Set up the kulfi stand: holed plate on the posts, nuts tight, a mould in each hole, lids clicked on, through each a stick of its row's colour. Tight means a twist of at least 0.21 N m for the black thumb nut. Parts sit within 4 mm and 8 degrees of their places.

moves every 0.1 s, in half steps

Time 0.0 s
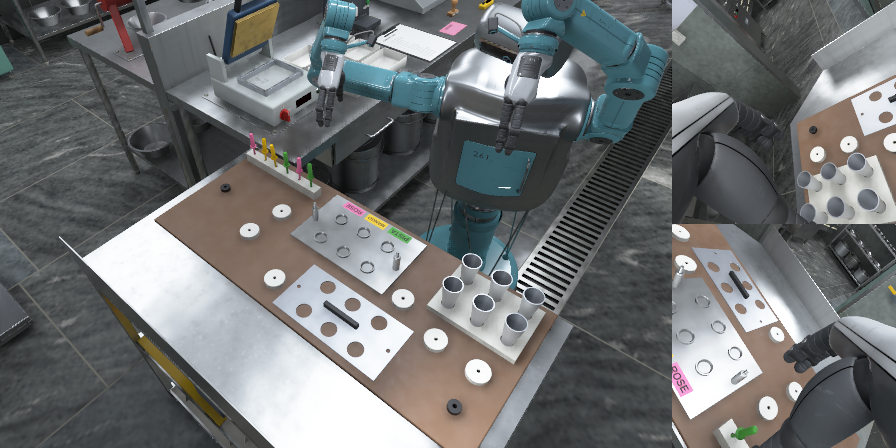C547 R496668506500600500466500406096t515488623i521606624m504606625e491676571 L578632430500600500534500594096t515512623i521394624m504394625e649622460

hold
B504500495
B515499482
B530497466
B543495451
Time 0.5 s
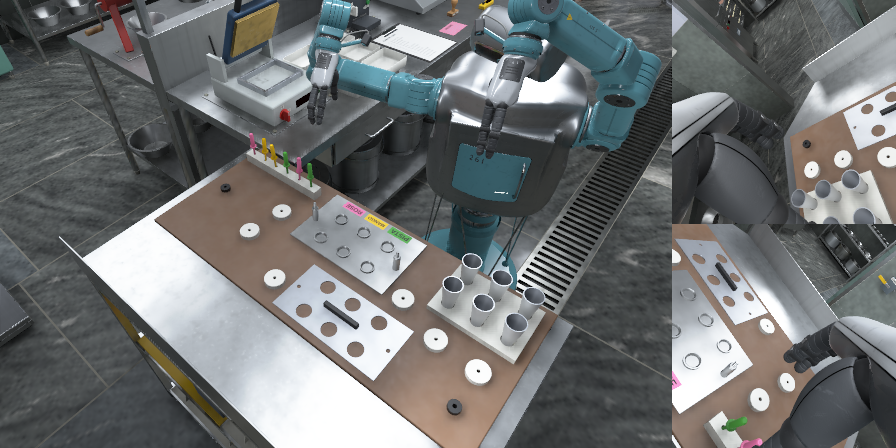C547 R490668507500600500459500409096t515488623i521606624m504606625e489676572 L566632426500600500541500591096t515512623i521394624m504394625e641622453

B551494441
B555493436
B555493435
B551494440
B543495450
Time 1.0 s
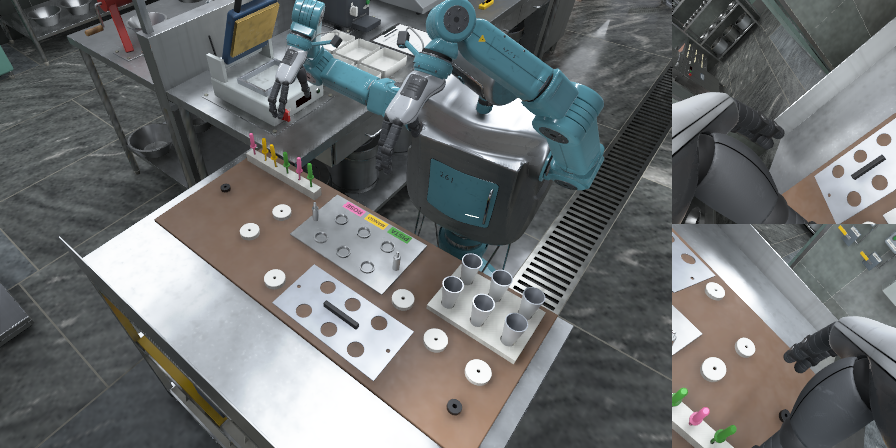C547 R468668515500600500439500421096t515488623i521606624m504606625e484676578 L523632418500600500562500579096t515512623i521394624m504394625e603622427

B531496463
B517498479
hold
hold
hold
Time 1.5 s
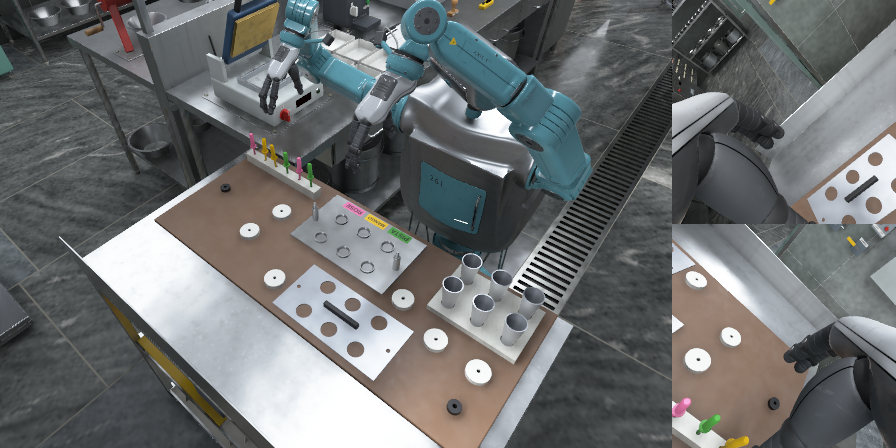C547 R465668518500600500434500424096t515488623i521606624m504606625e483676581 L514632418500600500566500575096t515512623i521394624m504394625e590622421

hold
hold
hold
hold
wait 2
R502494501 L502494501
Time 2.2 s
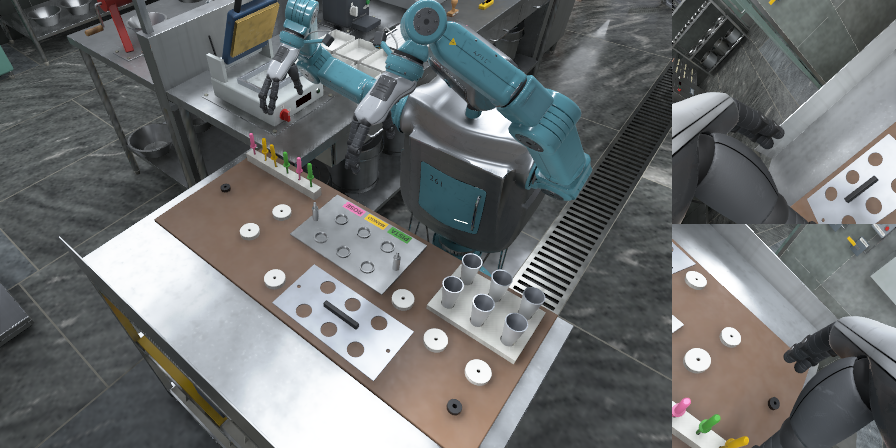C547 R464668518500600500434500424096t515488623i521606624m504606625e483676581 L514632418500600500566500575096t515512623i521394624m504394625e590622421

R501486503e498490499 L501484503e492496497
R501476503e500478500 L501474503e490490499
R501464503e503466503 L503464503e491480501
R502458501500500500500e505456504 L503458503e493472508
R502448501e505448504 L500448500499500502500e492466516
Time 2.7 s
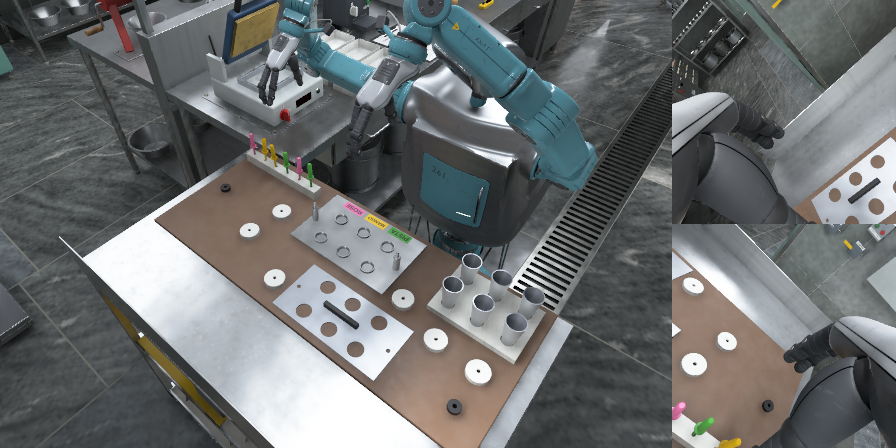C547 R465660518500600500435500424096t515488623i521606624m504606625e482669581 L515624419500600500566500575096t515512623i521394624m504394625e588618422

R502444501e501446498 L500442500e490464528
R500452500e502452501 L500452500e492466523
R500458500e504456506 L500460500e496468518
R500458500e506456506 L500460500e496466518
R500460500e508456507 L500460500e496464516
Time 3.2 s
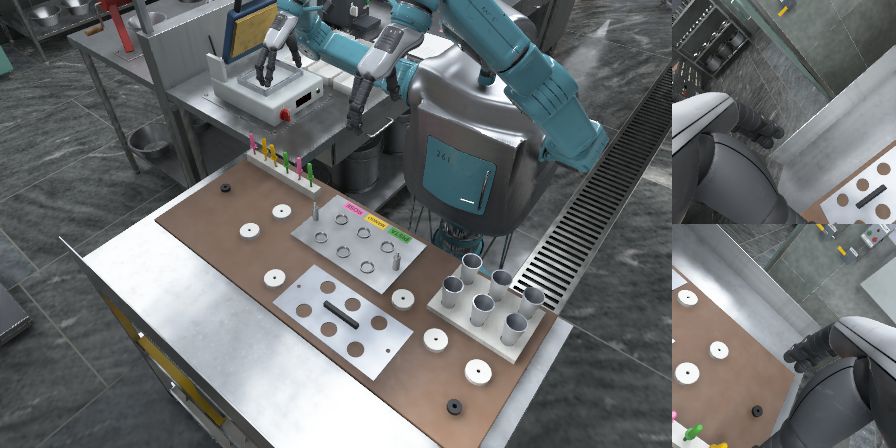C547 R465647519500600500435500424096t515488623i521606624m504606625e483656581 L515611419499600500566501575096t515512623i521394624m504394625e587609428

R500460500e507456509 L500460500e498464516
R500460500e507456509 L500460500e498464516
R500458500e508454507 L498458499e497462520
R498456499e508452507 L498456499e496460524
R498458499e508452507 L500460500e497462520
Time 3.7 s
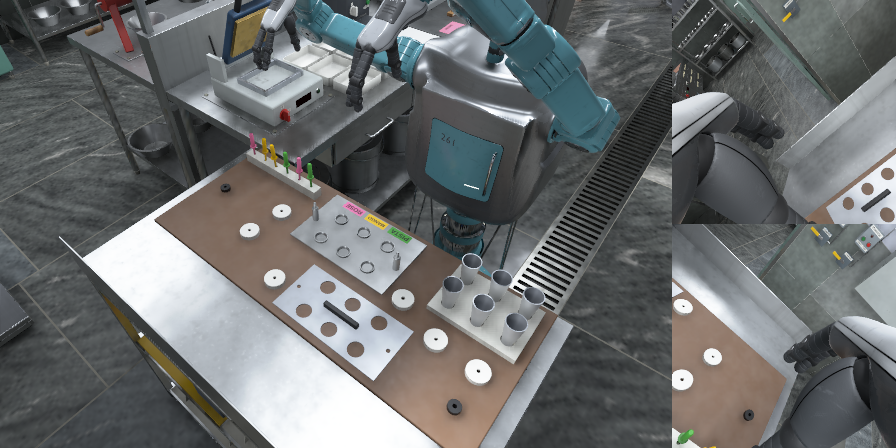C547 R465636519500600500435500424096t515488623i521606624m504606625e485643583 L515599419499600500566501575096t515512623i521394624m504394625e586599433

R500462500e506458506 L500464500e498466518
R501466498e506462506 L499464497e497466520
R501468498e506460506 L498464499e498464518
R500462500e506458506 L500464500e497462520
R500462500e504460506 L500464500e496464522
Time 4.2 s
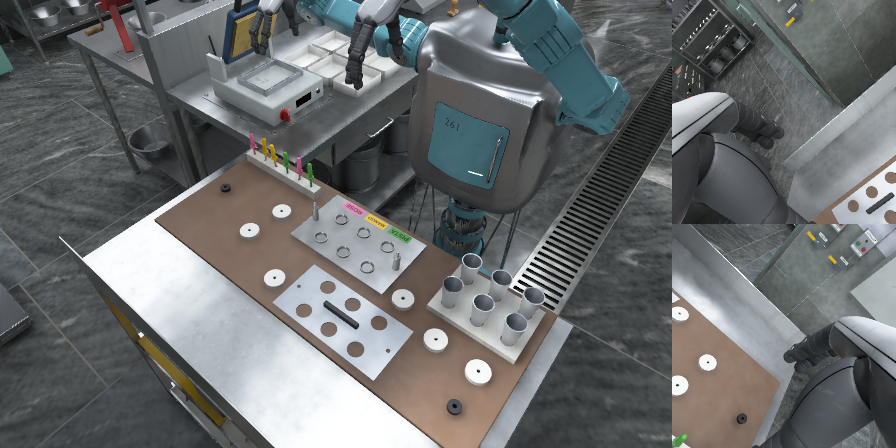C547 R465626518500600500435500424096t515488623i521606624m504606625e486632584 L515590419499600500566500575096t515512623i521394624m504394625e586589438

R498464499e504460506 L498464499e497464526
R498466499e506460506 L498466499e497462526
R500466500e504462506 L500466500e497464531
R500468500e504462506 L500466500e497464533
R498468499e504460506 L498466499e498462529
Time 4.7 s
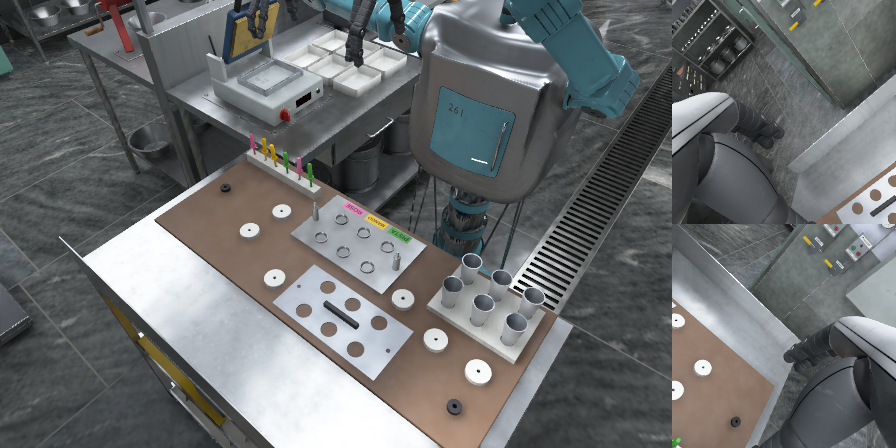C547 R464617518500600500434500424096t515488623i521606624m504606625e488621586 L515581419499600500566501575096t515512623i521394624m504394625e585580446

R498466499e506458506 L499468497501500498500e499462515
R499472497e506462508 L499474497e500470483
R501482498e504474506 L497482497e500480487
Re503488503 Le499490504
hold
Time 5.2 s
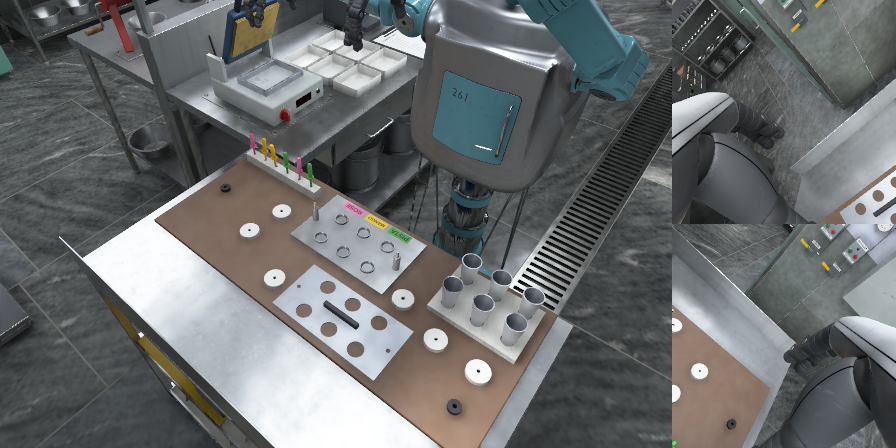C547 R464611518500600500434500424096t515488623i521606624m504606625e489613587 L514575418500600500566500575096t515512623i521394624m504394625e585573446

R497498501500500500500
hold
hold
E501501
E511517
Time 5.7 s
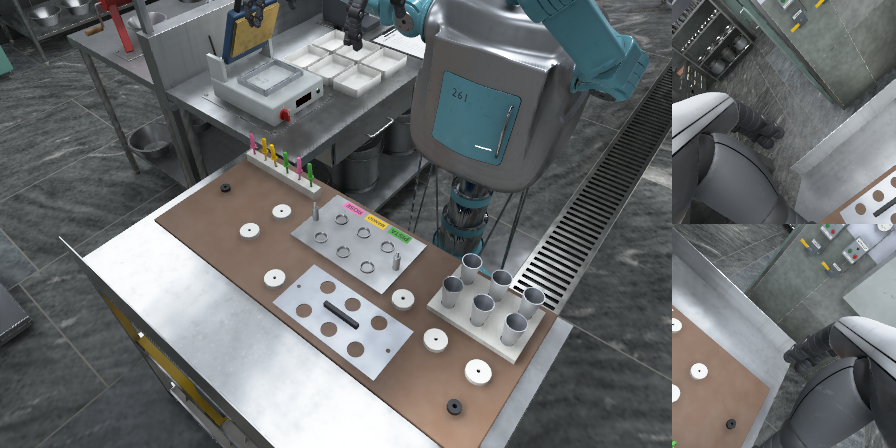C547 R464611518500600500434500424096t515488623i521606624m504606625e489613587 L514575418500600500566500575096t515512623i521394624m504394625e585573447

E528543
E545569
E551579
E542566
hold
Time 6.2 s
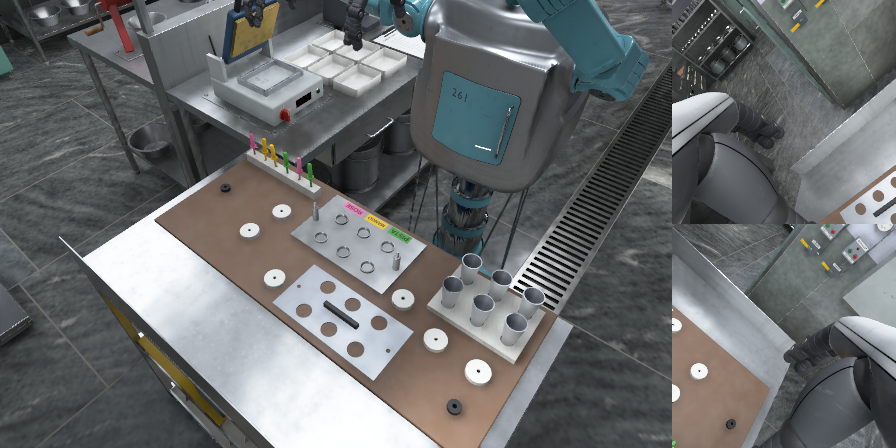C547 R464611518500600500434500424096t515488623i521606624m504606625e489613587 L514575418500600500566500575096t515512623i521394624m504394625e585573447

hold
hold
hold
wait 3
Rm500499500
Ri498500500m500488501
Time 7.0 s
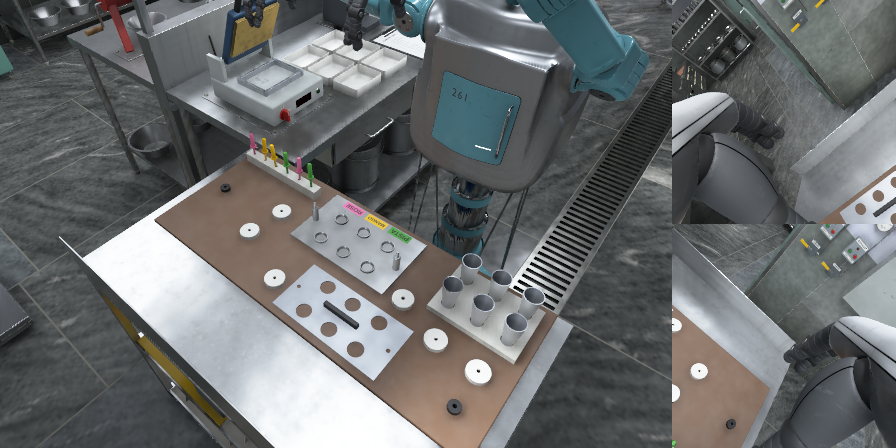C547 R464611518500600500434500424096t515488623i521606624m504605625e489613587 L514575418500600500566500575096t515512623i521394624m504394625e585573447

Ri496500500m500457488
Ri495500500m501442464
Rm502457455
Ri498500500m502481466
hold
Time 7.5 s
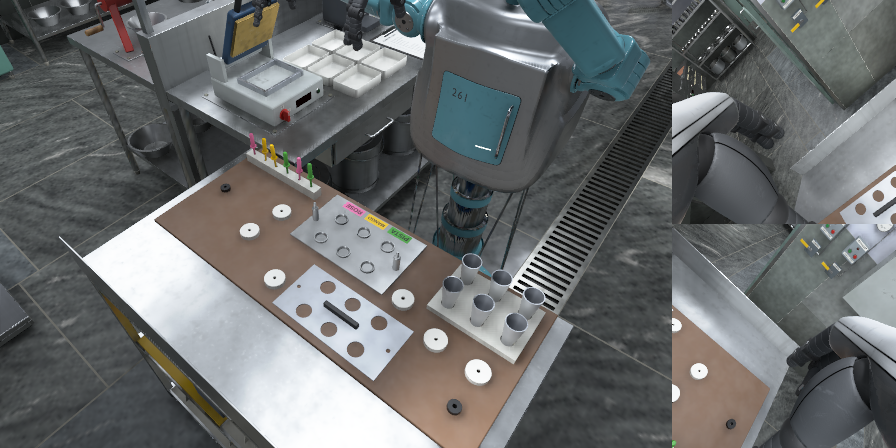C547 R464611518500600500434500424072t515488623i516604624m506545580e489613587 L514575418500600500566500575096t515512623i521394624m504394625e585573447

Rm500498493
Rm500499495
hold
hold
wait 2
Re507492504
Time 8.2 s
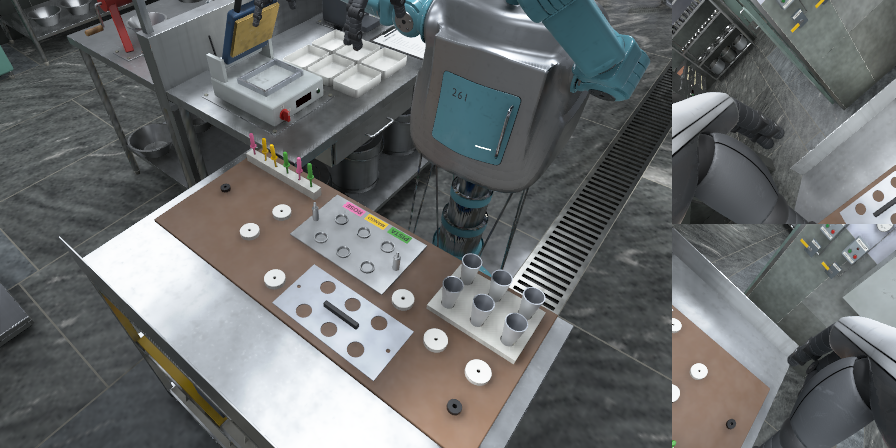C547 R464611518500600500434500424072t515488623i516605624m506543574e489613587 L514575418500600500566500575096t515512623i521394624m504394625e585573447

hold
R500500500t500503501i500498501 L500502500t500498501i500502501m500503500
R494514498t500508501i500492501 L498514496t500492501i500508501m500508500
R484528494500498500500t500511501i500489501 L496530492t500489501i500511501m500512500
R479534491500496500500t500511500i500488500 L495540489t500488500i500513500m500512500e503536427
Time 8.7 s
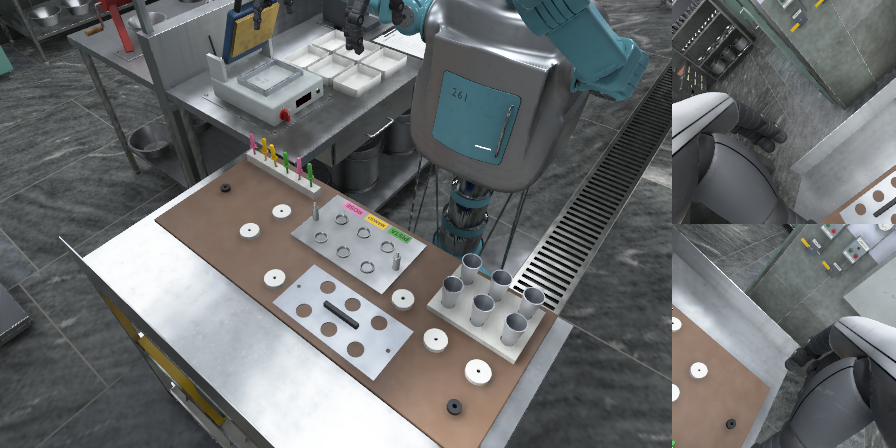C547 R463614518500600500435500424060t515495624i516597625m506543574e489614588 L514578417500600500566500575087t515505624i521403626m504401625e585577438

R472544491500494500500t500512500i500487500 L493552488t500488500i500511500m500512500e508534433
R461568491500492500500t500512500i500486500 L491578484500498500500t500488500i500511500m500512500e513546422
R448590487500490500500t500514500i500487500e492568490 L486602478t500486500i500512500m500512500e517552420
R442598483500490500500t500511500i500495500 L483614474t500487500i500511500m500512500e521548430
R443598481500490500500t500504500i500496500 L485614476t500489500i500512500m500512500e518552440
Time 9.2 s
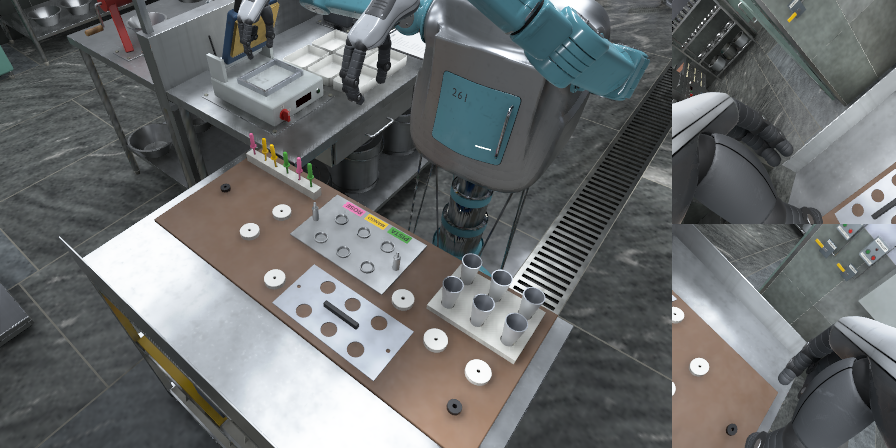C547 R451633514500600500441500419032t515514624i516579625m506543574e488628586 L510600413500600499565501576049t515485624i521421626m504420625e588589419

R445598485500490500500t500502500 L487610477t500491500i500511500m500511500e511558452
R445596485499490502500t500499500 L486608478500498500500t500493500i500506500m500505500e503560463
R442598486501490503500t501511499i501488499m500500498 L484610477t500498500i500503500m500504500e501560469
R442598483501490503500t500501500i499500500m500501500e496506492 L485610476m500501500
R443596484500490500500t499500500i499502500e489506483 L486610474t500496499i500505499m500503499
